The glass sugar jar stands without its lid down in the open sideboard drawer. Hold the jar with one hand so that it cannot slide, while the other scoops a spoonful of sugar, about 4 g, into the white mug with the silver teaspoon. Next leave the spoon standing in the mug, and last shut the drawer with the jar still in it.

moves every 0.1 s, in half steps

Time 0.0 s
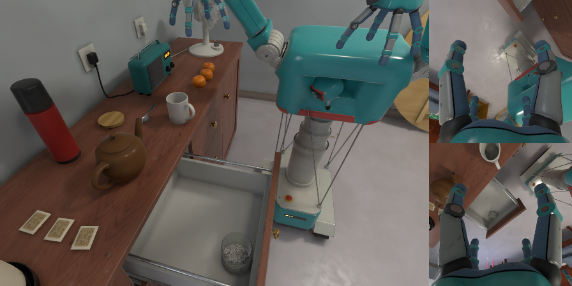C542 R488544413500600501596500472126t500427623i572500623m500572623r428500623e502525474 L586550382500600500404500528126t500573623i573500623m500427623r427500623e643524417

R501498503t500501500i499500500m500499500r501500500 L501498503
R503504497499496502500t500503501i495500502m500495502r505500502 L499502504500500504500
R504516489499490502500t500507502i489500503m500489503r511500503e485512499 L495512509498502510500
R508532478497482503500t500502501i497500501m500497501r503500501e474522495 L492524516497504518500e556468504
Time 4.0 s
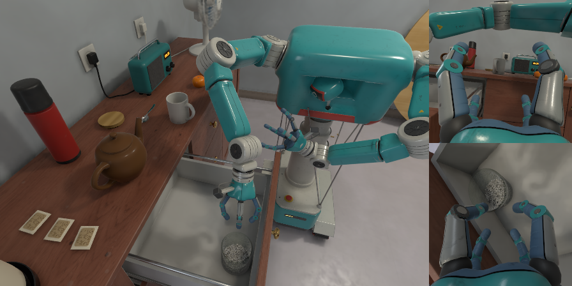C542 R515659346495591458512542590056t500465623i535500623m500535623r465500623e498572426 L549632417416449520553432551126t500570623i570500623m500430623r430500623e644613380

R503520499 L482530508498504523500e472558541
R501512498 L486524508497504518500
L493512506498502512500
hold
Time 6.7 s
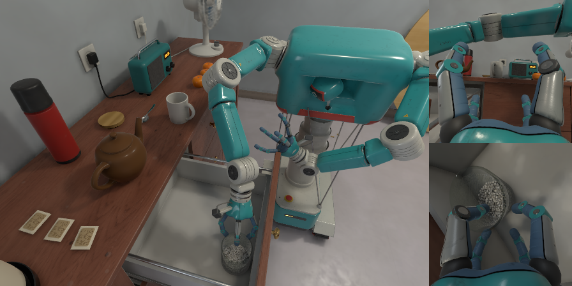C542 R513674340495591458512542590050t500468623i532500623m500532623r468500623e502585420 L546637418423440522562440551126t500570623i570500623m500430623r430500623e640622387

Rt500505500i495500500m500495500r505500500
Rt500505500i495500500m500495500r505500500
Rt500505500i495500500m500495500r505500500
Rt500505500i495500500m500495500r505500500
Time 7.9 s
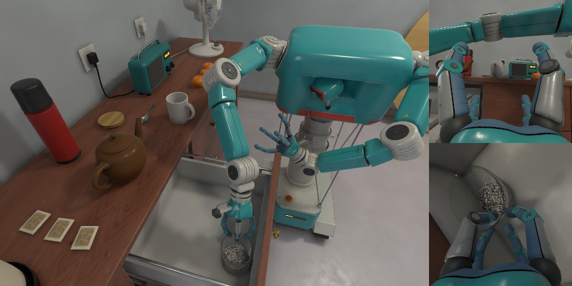C542 R513674340494591458512542590016t500487623i522500624m500516623r476500623e502585421 L546637418423440522562440551126t500570623i570500623m500430623r430500623e640622387

Rt500505500m500495500
Rt500505500m500494500
Rt500502500m500494500
Rt500499500m500494500
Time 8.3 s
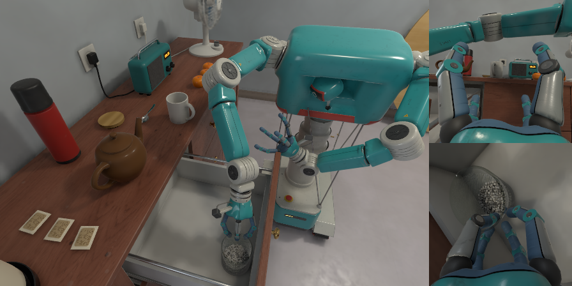C542 R513674340494591458512542590007t500490624i522500624m500510624r476500623e502585420 L546637418423440522562440551126t500570623i570500623m500430623r430500623e640622387

Rt500499499m500494499
Rm500494499
Rt500509495i488500495m500489493r512500495
Rt500516491i478500489m500482487r521500490
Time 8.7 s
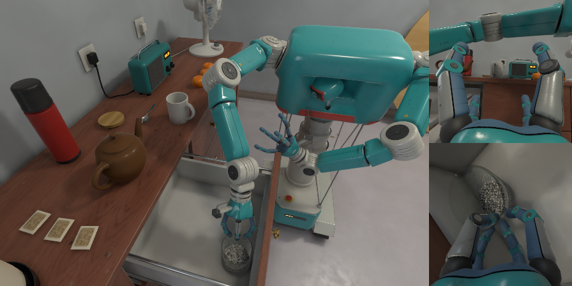C542 R513674340495591459512542590000t500489623i520500623m500503622r478500622e502585420 L546637418423440522562440551126t500570623i570500623m500430623r430500623e640622387

Rt500514493i482500491m500486489r517500492
R500496500t500517491i482500491m500487491r513500494
Rt500520487i492500496m500484487r506500498
Rt500522485i491500495m500483486r506500497
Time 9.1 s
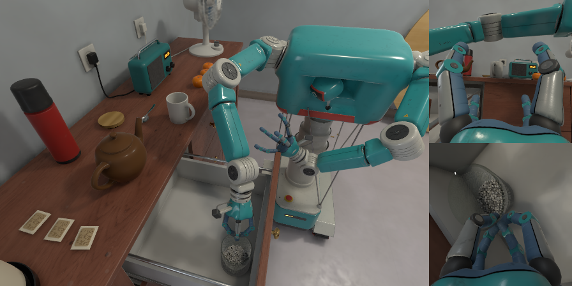C542 R513674340495591459512542590000t500489623i510500618m500501619r490500618e502585420 L546637418423440522562440551126t500570623i570500623m500430623r430500623e640622387

Ri491499496r506499498
Ri492499496m500483487r505499498
Ri492499497r504499499
R499496502t500523484i492498496r505498498
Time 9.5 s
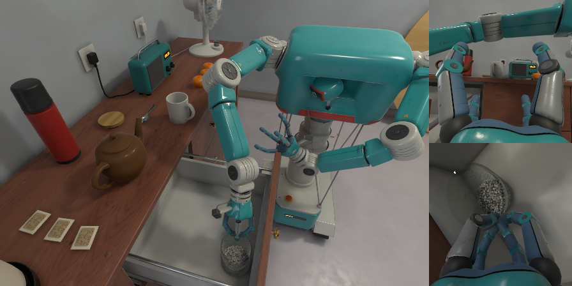C542 R513674340495591459512542590000t500489623i509500618m500500619r490500618e502585420 L546637418423440522562440551126t500570623i570500623m500430623r430500623e640622387

R496484505i492498496r504498498
R491468512i492498496r504497498
R493448523501504498500t500524483i491497495m500482485r505497498
R498436538502512494500t500526481i489497494m500480483r515500490e480440525
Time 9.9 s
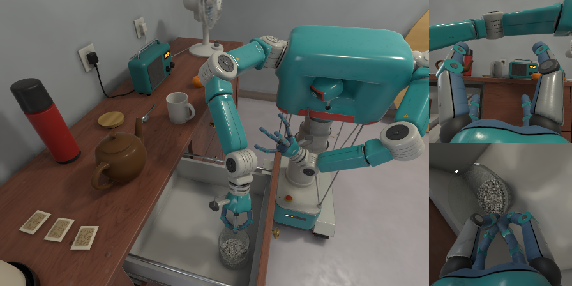C542 R512667344495591460514540590000t500489623i509500618m500500619r490500618e500580423 L546637418423440522562440551126t500570623i570500623m500430623r430500623e640622387

R505430553505520491500t500528478i486497492m500477479r518500487
R510426564508524490500t500529477i485497491m499476477r519500486
R514426570511526489500t500528478i485496491
R514426570511526487500i486496491
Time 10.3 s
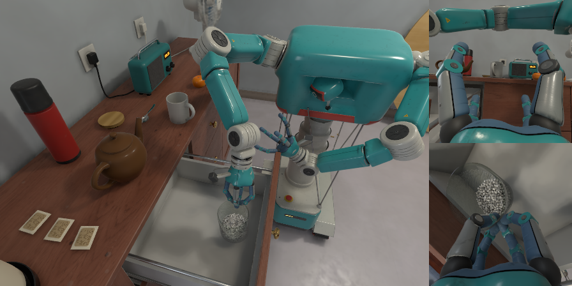C542 R514652357495594467533533588000t500490623i509500618m500500619r492500617e495566431 L546637418423440523562440551126t500570623i570500623m500430623r430500623e640622387

R515426568509526486500i486495491
R515424568509526488500i486495492
R514424570511526489500i487494492
R514426570511528487500t499528477i487494492e488456553
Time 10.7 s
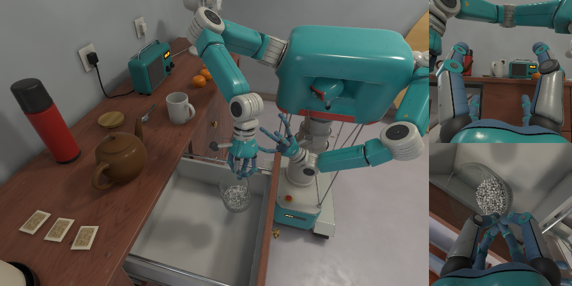C542 R517637372498597475553522582000t500490623i509500618m500500619r492500617e491556443 L546637418423440522562440551126t500570623i570500623m500430623r430500623e640622387

R514426570511528487500t499528477i487493492
R515426568511526489500t499528477i487493493m500476477
R514426570511528489500t499528477i488492493
R513430567511530487500t498528476i488492493
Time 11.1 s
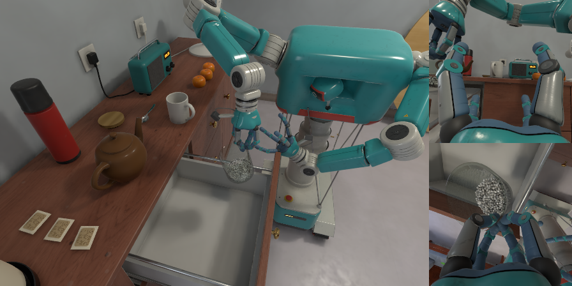C542 R520623387503598483571510570000t500490623i509500618m500500619r492500617e488549456 L546637418423440523562440551126t500570623i570500623m500430623r430500623e640622387

R511438562512530485500t498529476i488491493
R509448555512530485500t498529476i489491494
R508460546512530485500t498529476i489491494
R509470540514530486500t498529476i490490494
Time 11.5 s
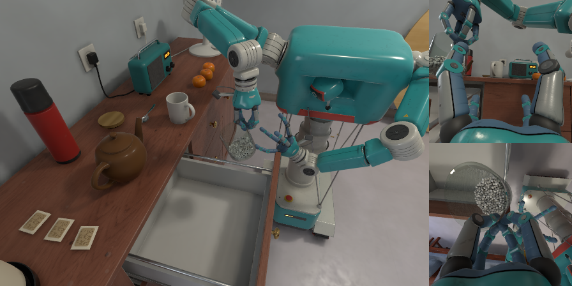C542 R523613398511599490585496552000t500490623i509500618m500500619r492500617e485547466 L546637418423440523562440551126t500570623i570500623m500430623r430500623e640622387

R504480534513532488500t498529476i490490495
R503486527511532487500t498529476i491490496
R503490525512532485500t498529475i491490496e495500519
R503490525512532485500t498529475i492489496
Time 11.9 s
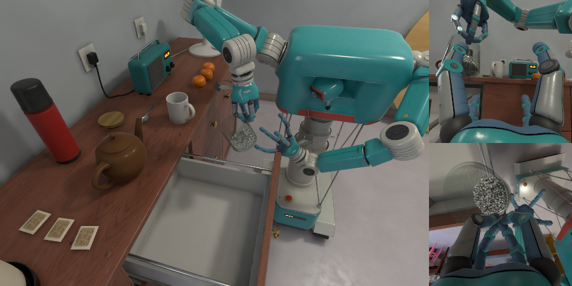C542 R524611404519598496594482529000t500490623i509500618m500500619r492500617e484547470 L546637418423440522562440551126t500570623i570500623m500430623r430500623e640622387

R503490527511532487500t498529475i492489496
R501492526511530487500t498529475i492489496
R501492526514530486500t498529475i492489496
R503490525514532486500t498529475i492489496
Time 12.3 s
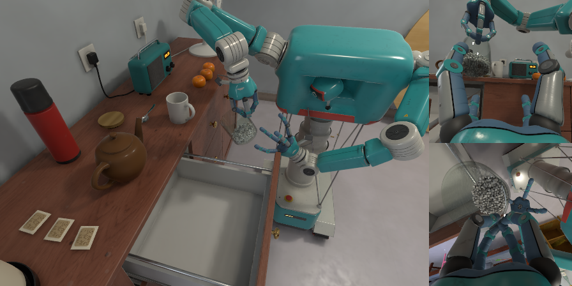C542 R524610410529596500596471504000t500490623i509500618m500500619r492500617e482549475 L546637418423440522562440551126t500570623i570500623m500430623r430500623e640622387

R503490525511532487500t498529475i492489496
R503492527511532487500t497529475i492489496
R503492527512530485500t497529475i492489496
R503490527512530485500t497529475i492489496
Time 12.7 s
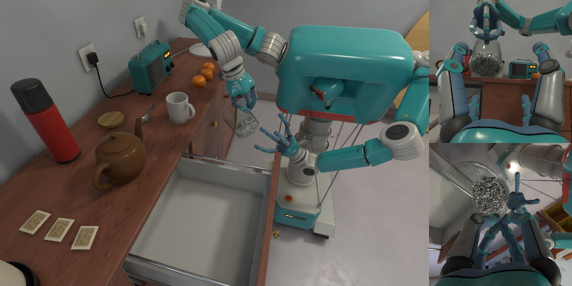C542 R525609415539592500590462479000t500490623i509500618m500500619r492500617e479553481 L546637418423440522562440551126t500570623i570500623m500430623r430500623e640622387

R502490524512530485500t497529476i492489497
R502492524511530487500t497529476i492489497
R502494522511526489500t497529476i492489496m501478481
R502494518509520493500t497529475i492489495m501478480
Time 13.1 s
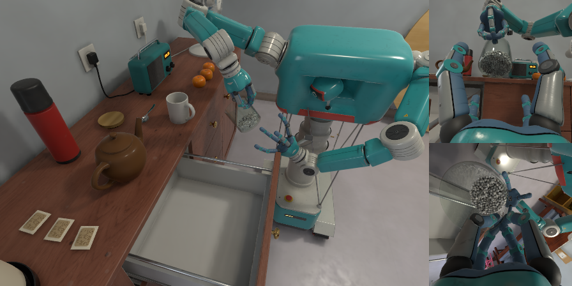C542 R526608420547588498580457458000t500490623i509500619m500500619r492500617e478557488 L546637418423440523562440551126t500570623i570500623m500430623r430500623e640622387

R501492513507514494500t497529476i492489496
R501494509504510495500t497529476i492489496
Rt497529476i492489496
R501496503t498527478i479500483m502478481
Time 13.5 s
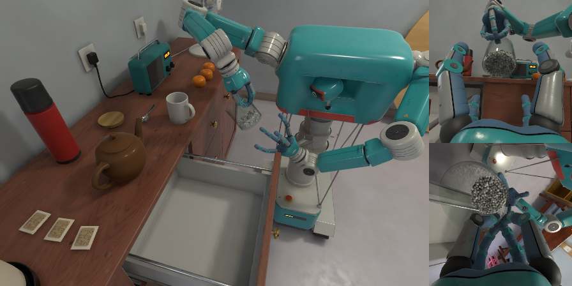C542 R526608421549587498576456452000t500490623i509500619m500500619r492500617e477559491 L546637418423440522562440551126t500570623i570500623m500430623r430500623e640622387

Rt498527478m502478481
Rt498527479m502478481
Rt499526480i480500485m500476478
Rt499526480
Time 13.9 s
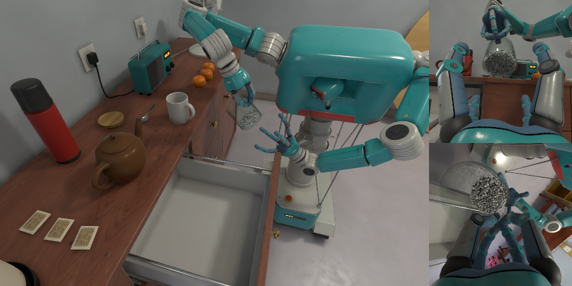C542 R526608421549587498576456452000t500490623i508500618m500500619r492500617e477559491 L546637418423440522562440551126t500570623i570500623m500430623r430500623e640622387

Rt499526480
Rt499526480r517500488
Rt499526480
Rt499526480
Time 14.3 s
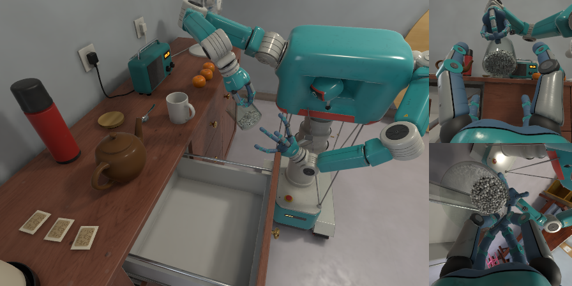C542 R526608421549587498576456452000t500490623i508500618m500500619r492500617e477559491 L546637418423440522562440551126t500570623i570500623m500430623r430500623e640622387

Rt499526480
R499496502500502496500t499526480
R499496502497502490500t499526480
R502496501496500488500t499526480 L492492503
R502496501495500485500t499526480 L482484508
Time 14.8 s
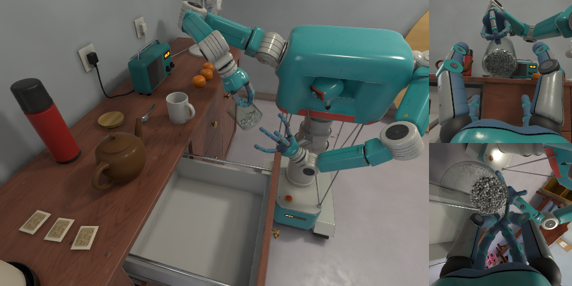C542 R526608421554584496573451453000t500490623i508500618m500500619r492500617e477560492 L546636418423440522562440551126t500570623i570500623m500430623r430500623e639622387

R502496501496500483500t499526480 L473478509
R500498500496500483500t499526480 L471474508t500499500
R501498498495500485500t499526480 L470474510
R500496500495500490500t499526480 L472476511
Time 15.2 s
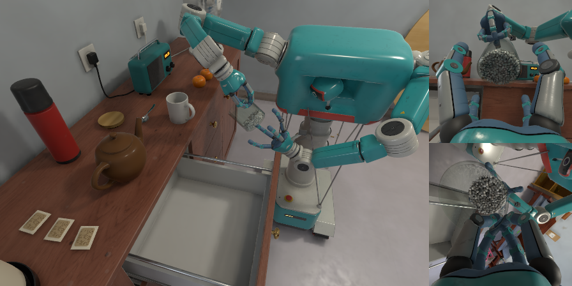C542 R527608420564577493566441454000t500490623i508500618m500500619r492500617e476562494 L540632420423440523562440551125t500569623i570500623m500430623r430500623e635620389

Rt499526480 L480482507
R501496503t499526480 L492490503e506514502
R502496501t498527478m503478481 Li499500500m500501500r501500500e517528500
Rt498527478m503478481 L495492502
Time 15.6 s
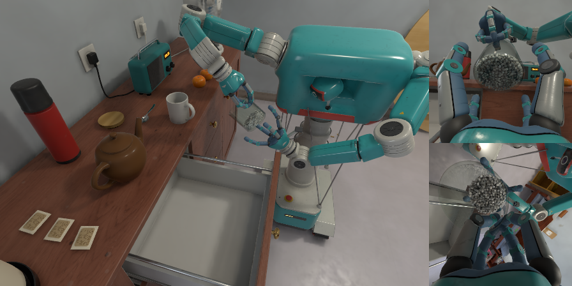C542 R527608420565575492565439455000t500490623i508500618m500500619r492500617e476563495 L537630421423440522562440551125t500569623i569500623m500431623r431500623e636622390

Rt499526480m500476478 L482482508t500499500i499500500
Rt499526480 L472476511t500497501i495500501m500505501r505500501
Rt499526480 L473478509t500499500i499500500m500501500r501500500e487502512
Rt499526480 L483484506502500501500e498516510
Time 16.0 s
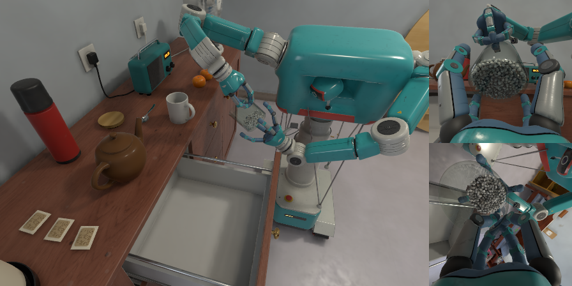C542 R527608420565575492565439455000t500490623i508500618m500500619r492500617e476563494 L532626422423440523562440551120t500567624i566500624m500434624r434500624e633622392

Rt499526480 Lt500501499i502500499m500498499r498500499e509524505
Rt499526480 L499496502e513526505
Rt499526480 L495492502e507516505
Rt499526480 L488486504e495502507
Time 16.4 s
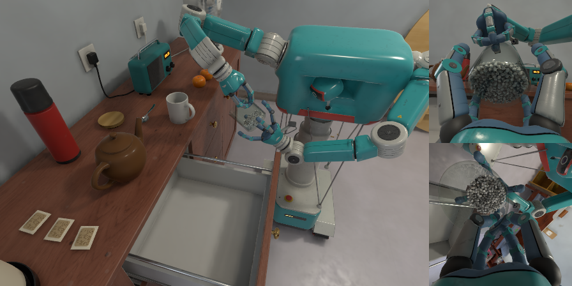C542 R527608420565575492565439455000t500490623i508500618m500500619r492500617e476563494 L531625423423439522562440550122t500568623i568500623m500432623r432500623e635627393

Rt499526480 L489488507
Rt499526480
Rt498527478m503478481
Rt499526480m500476478 Lt500494500i494500500m500506500r506500500
Rt499526480
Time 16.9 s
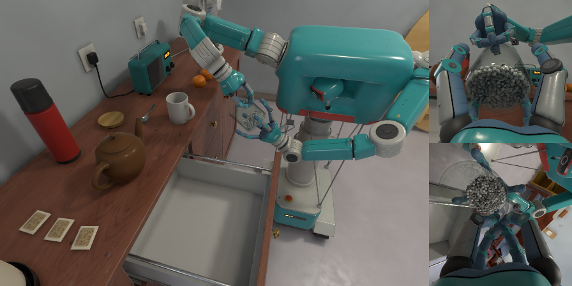C542 R527608420565575492565439455000t500490623i508500618m500500619r492500617e476563494 L529624423423439522562440550120t500567623i567500623m500433623r433500623e634626394

Rt498527478m503478481
Rt499526480m500476478 Lt500498500i495500500m500505500r505500500
Rt499526480 Lt500499500i495500500m500505500r505500500
Rt499526480 Lt500498500i495500500m500505500r505500500
Rt499526480 Lt500497500i495500500m500505500r505500500
Rt498527478m503478481 Lt500496500i495500500m500505500r505500500
Rt499526480m500476478 Lt500496500i495500500m500505500r505500500
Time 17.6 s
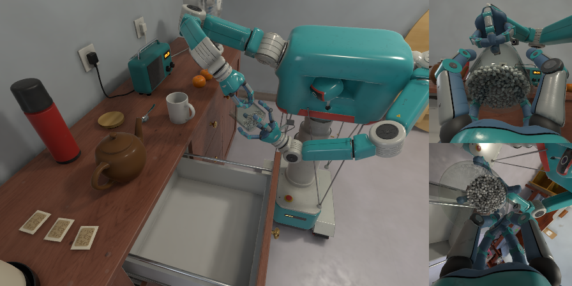C542 R527608420565575492565439455000t500490623i508500618m500500619r492500617e476563494 L529624423423439522562440550101t500559623i556500623m500444623r444500623e634626394

Rt499526480 Lt500496500i495500500m500505500r505500500
Rt499526480 Lt500496500i495500500m500505500r505500500
Rt498527478m503478481 Lt500496500i494500500m500505500r505500500
Rt498527478m503478481 Lt500496500i500500501m500505500r505500500
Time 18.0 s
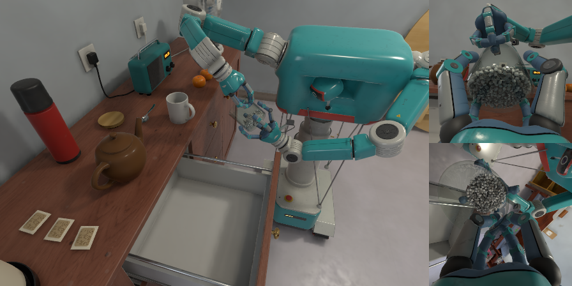C542 R527608420565575493565439455000t500490623i508500618m500500619r492500617e476563494 L529624423424439522562440550091t500554623i552500623m500449623r450500623e634626394

Rt498527478m503478481 Lt500496500i501500500m500501500r505500500
Rt498527478m503478481 Lt500496500r505500500
Rt498527478m503478481 Lt500496500r500500501
Rt499526480m500476477 Lt500497500r499500500
Rt498527478m503478481 Lt500501500
Rt498527478m503478481 Lt500494500i487500500m500513500r513500499
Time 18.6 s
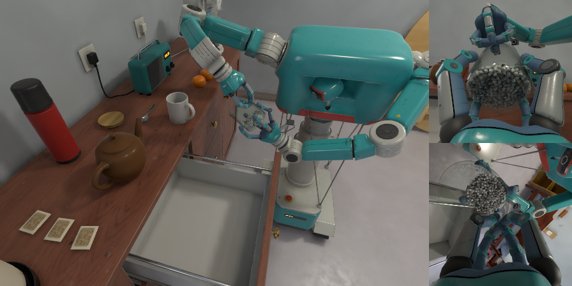C542 R527608420565575492565439455000t500490623i508500618m500500619r492500617e476563494 L529624423424439522562440550087t500549623i553500623m500449623r451500623e634626394

Rt498527478m503478481 Lt500482498i471500496m500529495r529500494
Rt498527478m503478481 Lt500472494i458500490m500542488r541500487
Rt499526480m500476477 Lt500472494m500541488r540500487
Rt499526480 Li459500489
Rt499526480
Rt498527478m503478481
Rt498527478m503478481
Rt499526480m500476477
R501498503t499518488i487500491m500483486r512500492
Rt500505497i497500498m500496497r503500498
Rt500499500i501500500m500501500r499500500
Rt500498500i502500500m500502500r498500500
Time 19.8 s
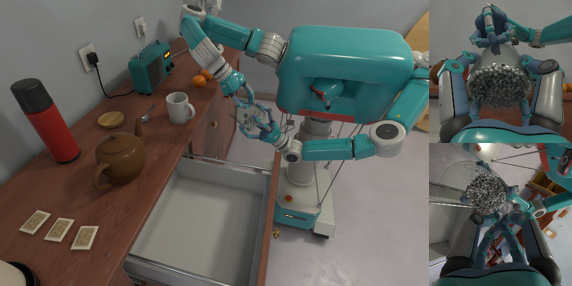C542 R527608420565575492565439455000t500489623i509500618m500501619r491500617e476563495 L529624423423440522562440550081t500547623i550500623m500452623r454500623e634626394

Rt500497500i502500500m500503500r497500500
Rt500494500i505500501m500508501r495500501
Rt500492499i506500502m500514502r493500503
Rt500494500i506500503m500514503r493500504
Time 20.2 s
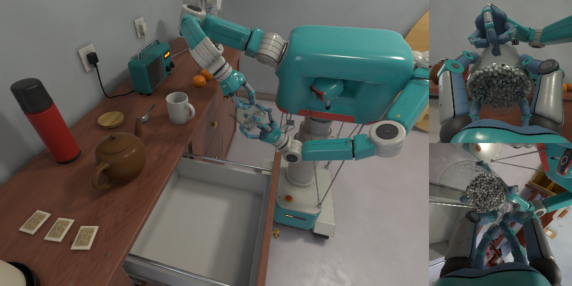C542 R527608420565575492565439455011t500483623i514500619m500507620r486500618e476563495 L529624423423440522562440550081t500547623i550500623m500452623r454500623e634626394

Rt500497500i505500503m500512503r496500504
Ri503500503r498500503
Ri502500502r499500502
Rr499500501
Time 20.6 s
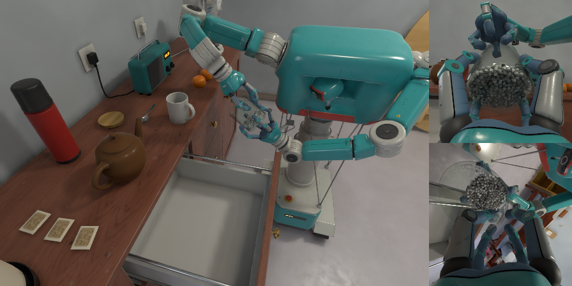C542 R527608420565575492565439455026t500480623i519500623m500519623r481500623e476563495 L529624423423439522562440550081t500547623i550500623m500452623r454500623e634626394

Ri501500500
Rm500501500
R497494501i501500500m500502500r499500500
R485484505i501500500
R470472510t500499500i502500500m500502500r498500500
R458464514
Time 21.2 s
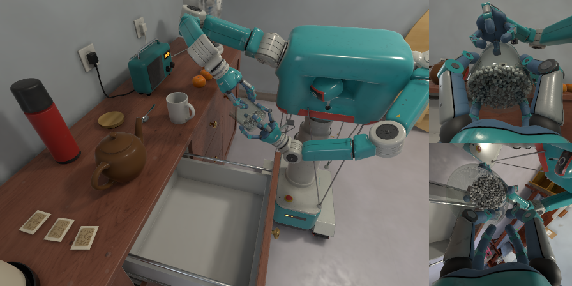C542 R524605421565575492565439455028t500480623i520500623m500521623r480500623e476564496 L529624423423439522562440550081t500547623i550500623m500452623r454500623e634626394

R448460519497498503500
R431460525493492508500
R418464531490488515500
R414472534488484521500
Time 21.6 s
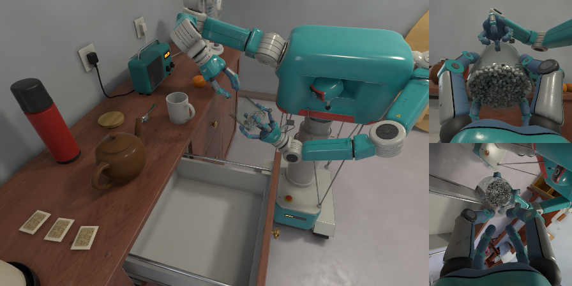C542 R509598426561579492571441461029t500479623i521500623m500521623r479500623e476567501 L529624423423439522562440550081t500547623i550500623m500452623r454500623e634626394

R421482534486480525500
R430490533484478526500
R437496530484480526500
R440498529483480528500
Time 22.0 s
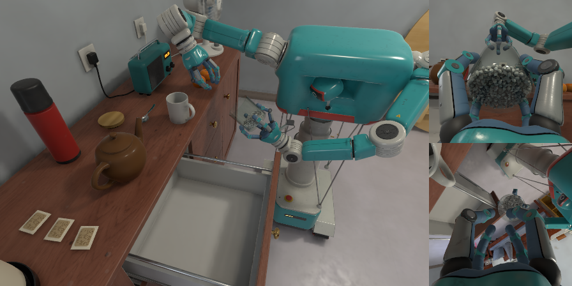C542 R492596432547588490585452479029t500479623i521500623m500521623r479500623e477570506 L529624423423439522562440550081t500547623i550500623m500452623r454500623e634626394

R440498529483480528500e501524520
R439498530484480526500
R439498530484478526500 L499496502499500497500
R441498531484478526500 L497496501498500495500
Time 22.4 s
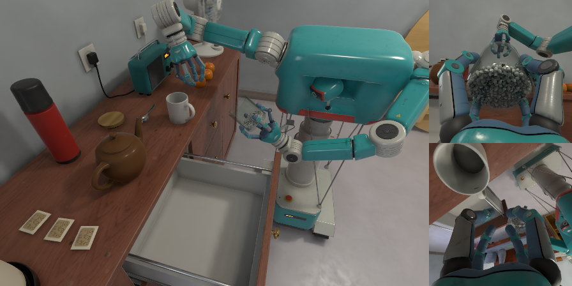C542 R479596438531594485595469498029t500479623i521500623m500521623r479500623e477575511 L529624423423440522562439550081t500547623i550500623m500452623r454500623e634626394

R442498529484480526500 L497494501498500493500
R439498530484480526500 L497494503497500492500
R439498530483480528500e512510530 L497494503497500492500
R440500529483480528500e516502536 L497496503497500492500
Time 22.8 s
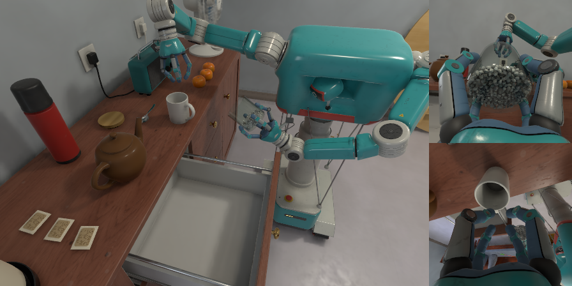C542 R465596444515596476598489516029t500479623i521500623m500521623r479500623e479579517 L528624424420445523558437552081t500547623i550500623m500452623r454500623e635624392

R443504527484480526500e515508534 L499496502498500493500
R443508526484480526500e514518531
R443516526483480528500
R446522524483480528500
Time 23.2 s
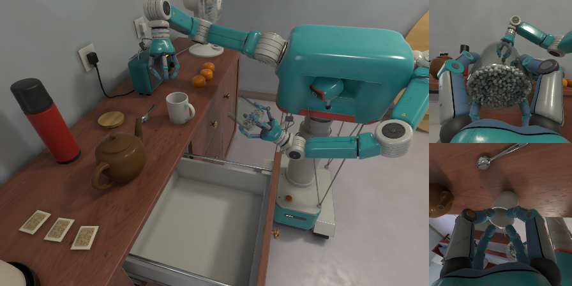C542 R452599449501594465595510531029t500479623i521500623m500521623r479500623e482582523 L528624424418448524556436552081t500547623i550500623m500452623r454500623e635623391

R449528521484480526500 L499496502
R450534520484480526500
R452540518484480526500e518538526
R452544518484480526500e519544524
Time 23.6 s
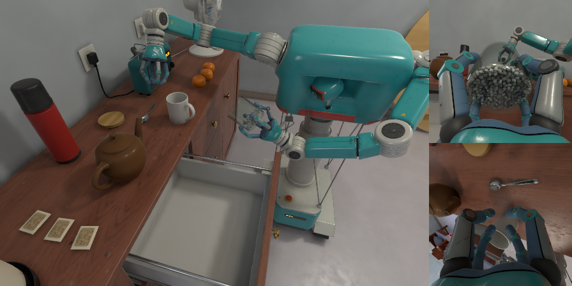C542 R441606453490588454585532542029t500479623i521500623m500521623r479500623e486589530 L528624424418448524556436552081t500547623i550500623m500452623r454500623e635623391

R456550515486482525500e521530525
R465558513492488516500e521504525
R476558512e517490522
R486546510497500501500e508482512
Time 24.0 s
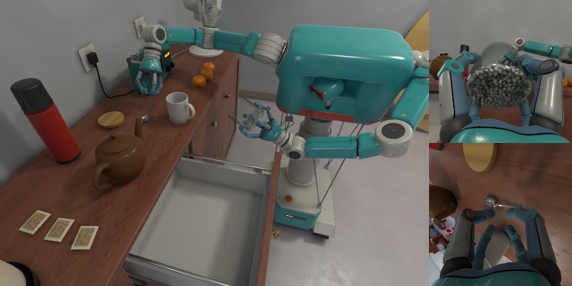C542 R433619456484583446576545547029t500479623i521500623m500521623r479500623e490591534 L528624424418448524556436552081t500547623i550500623m500452623r454500623e635624391

R492528503e507484509
R497512503e501486503
Re500498500
hold
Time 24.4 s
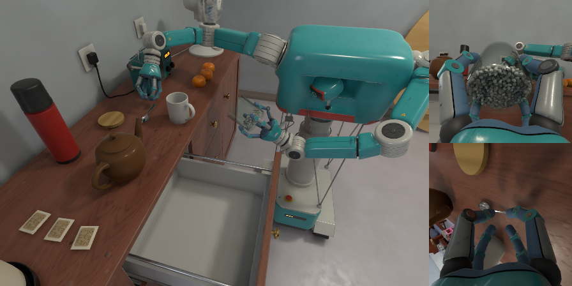C542 R432623456484583446576545547029t500479623i521500623m500521623r479500623e491589535 L528624424418448524556436552081t500547623i550500623m500452623r454500623e635624391

hold
hold
R503510499e503492503
R503524497497498501500e504484506
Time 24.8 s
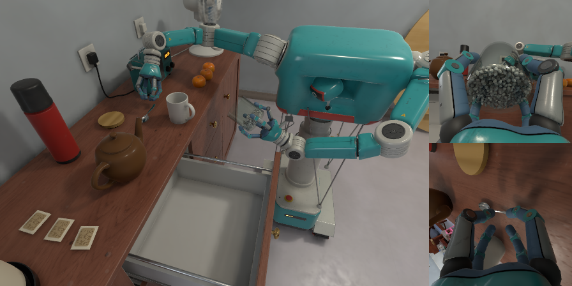C542 R432624456484582446576545546029t500479623i521500623m500521623r479500623e491588535 L528624424418448524556436552081t500547623i550500623m500452623r454500623e635624391

R504528500e506486507
R504524501498498499500e503492503
R502520501e500494500
R500518500e500490500
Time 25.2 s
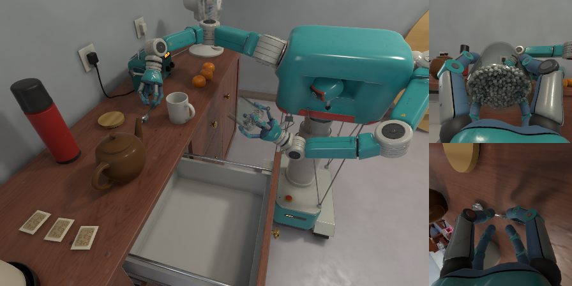C542 R432630456485582444576546547029t500479623i521500623m500521623r479500623e491586536 L528624424418448524556436552081t500547623i550500623m500452623r454500623e635623391

R502518501e500492500
R500514500e497492497
hold
R499504502
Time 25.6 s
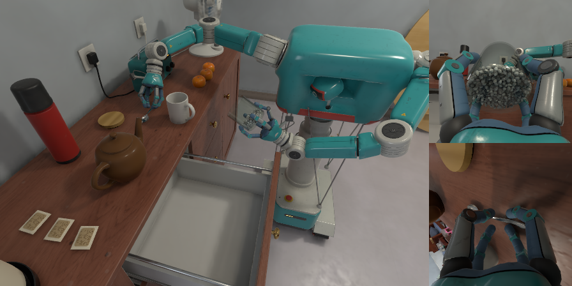C542 R433632455485582444576546547027t500479623i521500623m500519622r479500623e491584536 L528624424418448524556436552081t500547623i550500623m500452623r454500623e635623391

Rm500503502
Rm500504502
Rt500504500i497500501m500500502r504500500
R499504502t500505500m500498502r505500500
Rt500505500i496500500e499488497
R499506502t500505500i495500500m500497501r505500500
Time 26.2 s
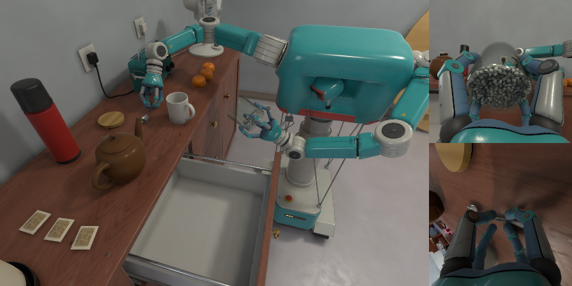C542 R433633456485582444576546547019t500483623i517500623m500515622r482500623e491583536 L528624424418448524556436552081t500547623i550500623m500452623r454500623e635624391

Rt500505500i496500500m500497501r505500500e499486497
R500504500t500505500i496500501m500497501r505500500
R500504500t500505500i497500501m500497501r505500500e499488497
R500506500t500505500i496500501m500497501r505500500e501486498
